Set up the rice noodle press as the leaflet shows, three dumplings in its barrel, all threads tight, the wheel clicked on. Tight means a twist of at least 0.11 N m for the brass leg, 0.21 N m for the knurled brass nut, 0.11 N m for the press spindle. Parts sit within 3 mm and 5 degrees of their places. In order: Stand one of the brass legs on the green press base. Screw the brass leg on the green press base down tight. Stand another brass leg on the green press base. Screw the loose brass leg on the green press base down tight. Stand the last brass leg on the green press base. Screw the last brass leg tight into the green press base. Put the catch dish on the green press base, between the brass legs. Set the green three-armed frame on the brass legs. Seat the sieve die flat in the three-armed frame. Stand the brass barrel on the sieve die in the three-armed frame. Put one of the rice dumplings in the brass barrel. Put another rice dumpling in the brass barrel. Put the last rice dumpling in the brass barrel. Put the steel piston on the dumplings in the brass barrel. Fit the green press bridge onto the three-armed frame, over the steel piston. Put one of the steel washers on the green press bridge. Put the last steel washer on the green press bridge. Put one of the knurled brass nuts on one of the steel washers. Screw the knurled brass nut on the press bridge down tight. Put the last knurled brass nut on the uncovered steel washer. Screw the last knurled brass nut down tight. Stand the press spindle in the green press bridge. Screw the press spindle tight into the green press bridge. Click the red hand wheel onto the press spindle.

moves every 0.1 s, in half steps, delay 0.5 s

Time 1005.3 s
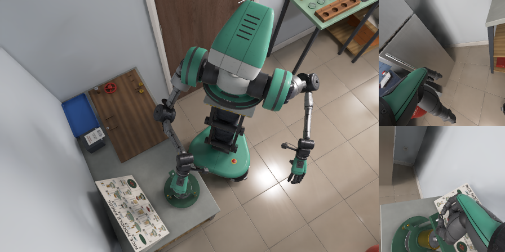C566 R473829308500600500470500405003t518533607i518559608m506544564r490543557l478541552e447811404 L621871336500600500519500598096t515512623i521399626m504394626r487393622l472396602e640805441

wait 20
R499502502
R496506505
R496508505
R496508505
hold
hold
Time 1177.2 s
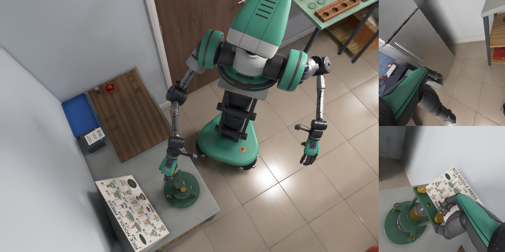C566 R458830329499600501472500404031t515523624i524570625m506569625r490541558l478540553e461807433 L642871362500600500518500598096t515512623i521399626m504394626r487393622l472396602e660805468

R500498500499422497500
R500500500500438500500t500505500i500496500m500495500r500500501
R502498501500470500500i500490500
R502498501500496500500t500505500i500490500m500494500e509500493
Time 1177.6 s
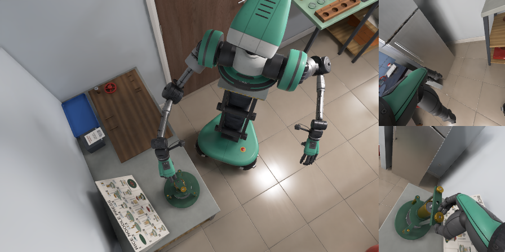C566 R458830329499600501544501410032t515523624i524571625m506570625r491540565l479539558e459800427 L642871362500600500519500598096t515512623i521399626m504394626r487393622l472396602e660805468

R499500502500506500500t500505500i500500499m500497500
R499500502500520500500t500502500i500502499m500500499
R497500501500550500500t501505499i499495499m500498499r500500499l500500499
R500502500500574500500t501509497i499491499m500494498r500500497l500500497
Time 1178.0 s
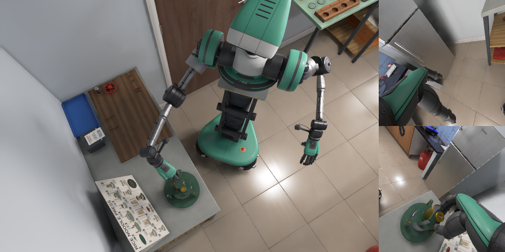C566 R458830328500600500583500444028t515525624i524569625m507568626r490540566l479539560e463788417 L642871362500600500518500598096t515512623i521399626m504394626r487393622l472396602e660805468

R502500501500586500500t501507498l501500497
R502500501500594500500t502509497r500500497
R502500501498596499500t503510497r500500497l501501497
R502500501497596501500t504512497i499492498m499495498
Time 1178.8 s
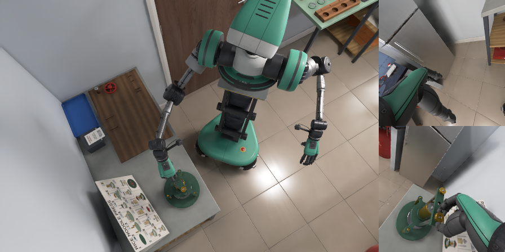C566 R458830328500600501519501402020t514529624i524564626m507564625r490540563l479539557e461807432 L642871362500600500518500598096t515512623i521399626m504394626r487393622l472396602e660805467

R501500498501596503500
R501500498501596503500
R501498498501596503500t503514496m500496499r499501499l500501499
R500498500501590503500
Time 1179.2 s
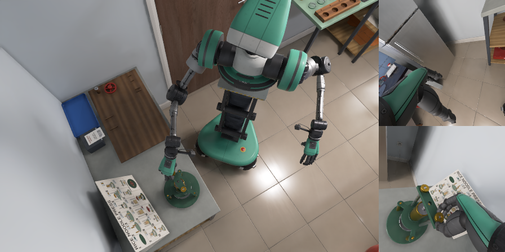C566 R458830329501600500449500414019t515530624i525564626m506563625r491540559l479540554e467810429 L642871362500600500519500598096t515512623i521399626m504394626r487393622l472396602e660805467

R500498500501558503500
Rr500502499l500501499
hold
hold
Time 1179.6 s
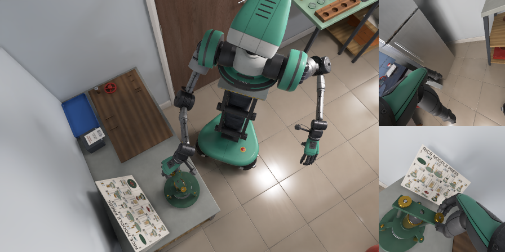C566 R458830329501600499405501470019t514529624i524563625m506563625r491541557l479540552e479806417 L642871362500600500519500598096t515512623i521399626m504394626r487393622l472396602e660805468

hold
Rt502507498i499496499m500498499
R498498499500490500500t499500500i500499500m500501500
R498498499501456498500t500499500i500501500
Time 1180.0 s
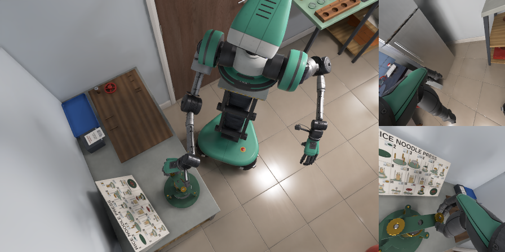C566 R459830329500600499400500504019t514529624i524563625m506563625r490543556l478541551e483801412 L642871362500600500518500598096t515512623i521399626m504394626r487393622l472396602e660805468

R500498500501422498500t500499500i500502500m500502500e448542552
R500498500500406500500t500498500i500502500m500502500
R500498500500402500500t500498500i500503500m500503500
R502498501501402498500t500495500i500505500m500506500r500500503l501498502
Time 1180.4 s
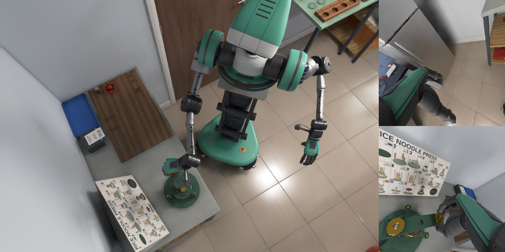C566 R458830329500600500400500503020t514528624i524564625m506563625r490543556l478542551e483801413 L642871362500600500518500598096t515512623i521399626m504394626r487393622l472396602e660805468

R502498501501402498500t501496500r500498505l500498505
R500498500501402498500t501498500r500498504l500499504
R497500501499402497500r500498506l500499506
R496500500499404497500t500501500r500500504
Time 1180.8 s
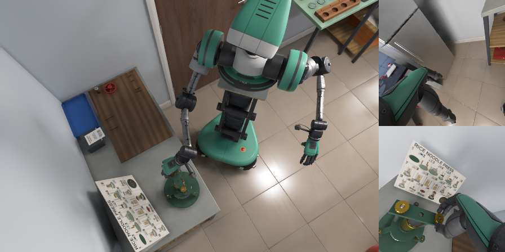C566 R458830328500600500415500448025t514525624i524566626m506565625r490543556l478542551e472809424 L642871362500600500519500598096t515512623i521399626m504394626r487393622l472396602e660805467

R496500500499404497500l501499504
R498502499500404496500r500500502
R498502499502406496500
R500500500501414498500
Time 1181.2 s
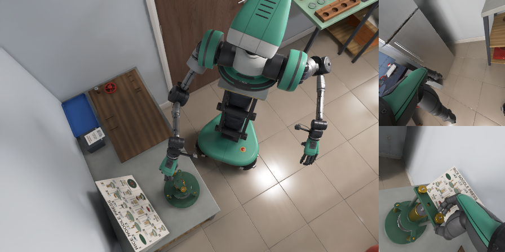C566 R459830329499600501473501404034t515522624i524570626m506571625r490541560l478540555e463809432 L642871362500600500519500598096t515512623i521399626m504394626r487393622l472396602e660805468

R502500501499422497500r500499501
R502500501499438497500t500504500i499495500m500496500
R500498500500470500500t500510500i499494500m500490500
Rt500510500m500493500
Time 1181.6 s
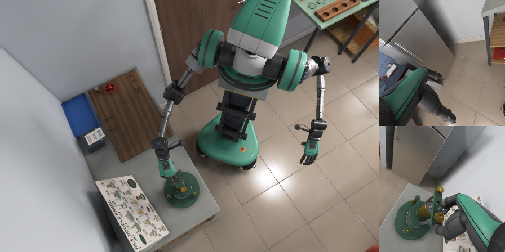C566 R458830329499600500544501410033t515523624i524570626m506571625r490541565l479539559e460801427 L642871362500600500518500598096t515512623i521399626m504394626r487393622l472396602e660805468

R499500502500506500500t500504500i500497500m500495500
R499500502500522500500i500497499m500498499
R497500501500550500500t501507498i500495499m500495498r500500499l500501499
R498500499500574500500t502512496i499493498m500493497r500500497l500500497
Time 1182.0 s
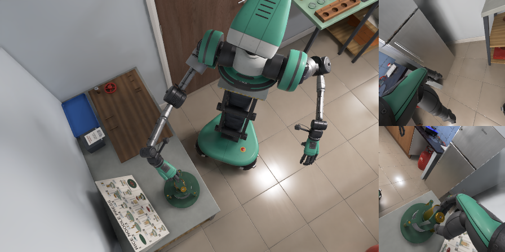C566 R458830328501600500583499444029t515525624i524568626m506569625r490540566l479539559e464789417 L642871362500600500518500598096t515512623i521399626m504394626r487393622l472396602e660805468

R499500502500588500500t503514496i499493498m500493497l501500497
R502500501499594502500t502514496i499491498m500492497r500500497l501500497
R502500501499594502500r500500497l501501497
R503500499498594499500t502513496
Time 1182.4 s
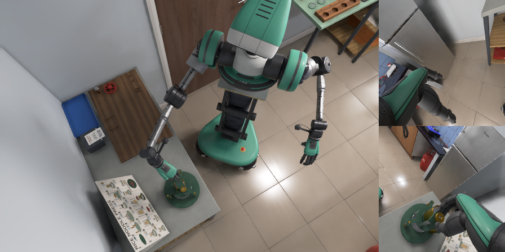C566 R458830328500600500576500435022t514529625i524566626m506565626r490540566l479539559e462795422 L642871362500600500518500598096t515512623i521399626m504394626r487393622l472396602e660805468

R503500499500596500500r500500497l500500498
R503500499500596500500t503514496r500500497l500500498
R503500499499596502500
R501498498501598503500
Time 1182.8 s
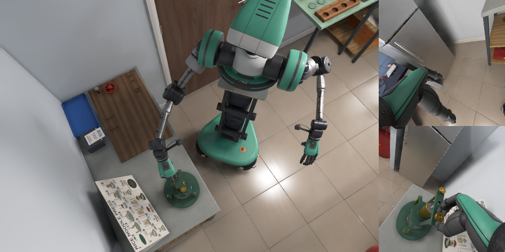C566 R458830329500600501519501402019t514530624i524565626m506564625r490540562l479539556e460806432 L642871362500600500518500598096t515512623i521399626m504394626r487393622l472396602e660805468

R501498498502598501500t504515496r499501498l500501499
R501498498502596501500
R500498500502596501500
R500498500501590503500t503511497i498495498m500496498
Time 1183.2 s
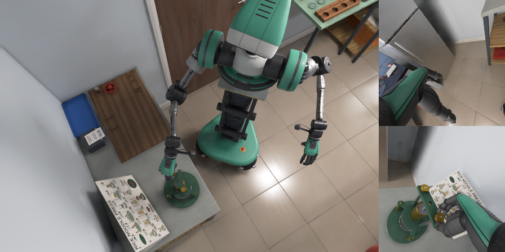C566 R458830329501600499449500414019t514530624i525564626m507563625r491540559l479540553e466810430 L642871362500600500519500598096t515512623i521399626m504394626r487393622l472396602e660805467

R500498500503556503500t501504499i499498499m500499499
R498498499502510501500t499500500i500501500m500501500r500500501
R498496499503460499500t500499500i501501500m500501500
R500498500503422499500t500499500i501502500m500502500e448538552
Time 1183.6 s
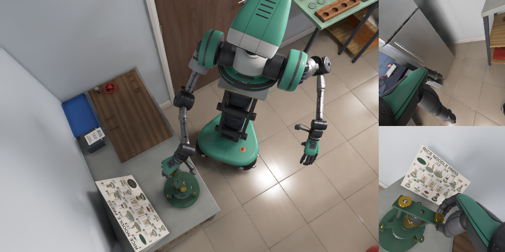C566 R458830329501600499405501470019t515529624i525564626m507562625r490541557l479540552e478805417 L642871362500600500519500598096t515512623i521399626m504394626r487393622l472396602e660805468

R500498500500406500500t501498500i500503500m500503500
R502498501501402498500t500495500i500506500m500506500r500500501l500499501
R502498501501402498500t500495499i499505500m500506500r500500503l500499504
R500500500501402498500t500497500m500504500r500499503l500499503
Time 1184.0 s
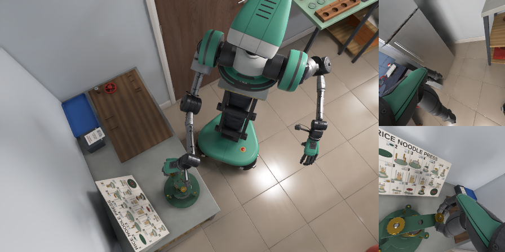C566 R458830328500600499400500496022t514527625i524564625m507564625r490541557l479541552e480803415 L642871362500600500518500598096t515512623i521399626m504394626r487393622l472396602e660805467

R497500501501402498500t501500500
R497500501499402497500r500500502l500500502
R497500501499402497500r500500502
R498500499499404497500r500500502
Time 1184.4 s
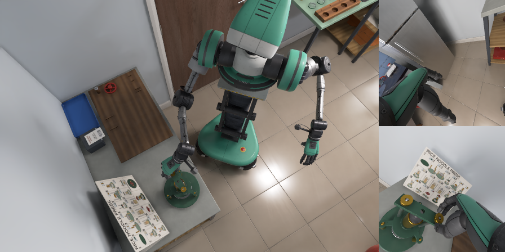C566 R458830328500600500426500433030t514524625i525569626m507568625r490541558l478540552e468810427 L642871362500600500518500598096t515512623i521399626m504394626r487393622l472396602e660805468

R498500499501404498500r500500502l501500502
R498502499501404498500r500500502
R500500500500412496500r500500502
R500500500502422496500r500500502l500500502
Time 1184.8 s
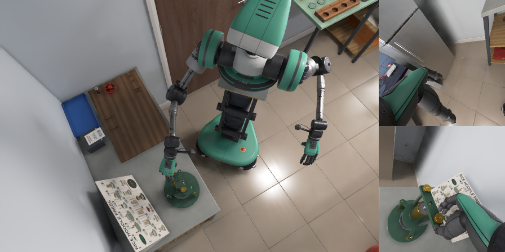C566 R458830329499600501491500400034t515523624i524571625m507571625r490540562l478539556e461807433 L642871362500600500519500598096t515512623i521399626m504394626r487393622l472396602e661805468

R500500500500440500500t500505500i500495500m500496500
R502498501500470500500t500510500i500490500m500490500
R502498501500496500500t500503500i500498500m500499500
R499500502500506500500t500507498i499497499m500497499r500501498l501500498
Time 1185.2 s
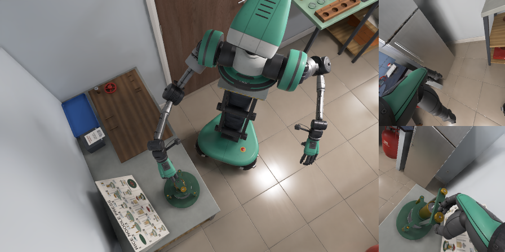C566 R458830329499600500559501419033t515523624i524571625m507571625r490540564l479539558e461797424 L642871362500600500519500598096t515512623i521399626m504394626r487393622l472396602e660805468

R497500503500520500500t501512496i499496498m499496498r500500497
R498500499500550500500t501513496i499493498m499494498l501500497
R500500500500574500500i499492498m500493498r500500497l501500497
R502498501498588499500t502511497r500500497
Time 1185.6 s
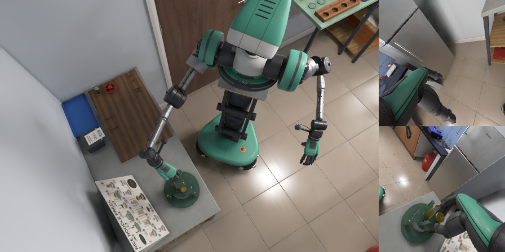C566 R459830328500600500583500444023t515528625i524566626m507566626r490540566l478539560e464789417 L642871362500600500518500598096t515512623i521399626m504394626r487393622l472396602e660805468

R502498501497594501500r500500497l500500498
R503498499500594500500r500500497l500500498
R503498499500594500500l500500498
R503498499500596500500r500501497l500501498
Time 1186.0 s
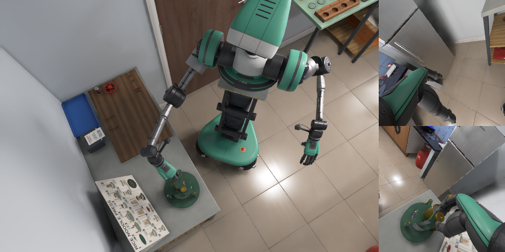C566 R458830328500600501565501424020t515531623i524566625m506565625r490540563l479539557e460799425 L642871362500600500519500598096t515512623i521399626m504394626r487393622l472396602e660805468

R501498498500596500500
R501498498499596502500
R501498498499596502500t502512497m499496498r500501499l500501498
R501498498502598501500
